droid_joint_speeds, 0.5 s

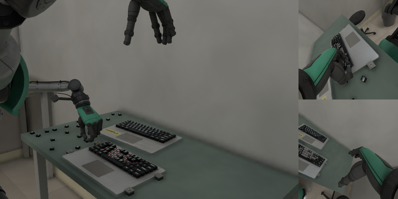R joints 10 123 29 115 113 -72 39, 418 -264 454, 0 0 -100, 100 0 0, 96, tips 15 -12 123, 21 106 124, 4 106 125, -13 107 122, -28 104 102. L joints 53 43 -59 94 91 -68 -55, 462 97 43, -1 -1 -100, 2 100 -1, 4, tips 18 -32 107, 19 -58 109, 6 -44 69, -10 -41 62, -22 -40 56. Torso joints 268. Base. Camera -89 -810 500, 67 69 -26, 72 -69 2

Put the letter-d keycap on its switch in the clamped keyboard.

[0.00, 0.00, 0.00, 0.00, 0.00, 0.00, 0.00, 0.00, 0.000, 0.000, 0.000, 0.000, 0.000, 0.000, 0.000, 0.000, 0.000, 0.000, 0.000, 0.000, 0.000, 0.000, 0.000, 0.15, -0.56, -0.10, -0.53, -0.17, 0.06, 0.05, 0.99, 0.000, 0.000, 0.000, 0.000, 0.000, 0.000, 0.000, 0.000, 0.000, 0.000, 0.000, 0.000, 0.000, 0.000, 0.000, 0.000, 0.000, 0.000, 0.000]
